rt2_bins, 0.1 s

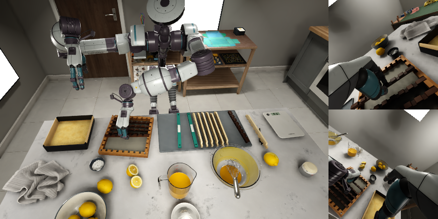R 573 -475 364, 0 -1 -100, 100 0 0, 119, tips 21 -14 152, 30 130 154, 6 130 155. L 718 -294 59, 9 2 -100, -98 18 -8, 6, tips 21 -46 153, 29 -72 154, 6 -71 154. Base. Camera 1414 -140 913, -71 8 -70, 10 99 0

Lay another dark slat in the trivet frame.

0 128 128 128 128 128 128 0 128 128 128 128 128 128 128 128 128 127 128 128 127 130 123 255 128 128 128 128 128 128 128 128 128 128 128 128
